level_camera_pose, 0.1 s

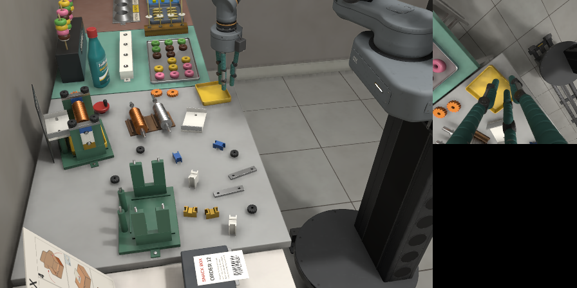R 30 780 1269, 0 100 0, 96 0 27, 29. Base. Camera 821, 0 64 77, 100 0 0
R508695567500600500596500527029 B500500500

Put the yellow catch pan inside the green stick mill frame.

R507699567500600500596500527029
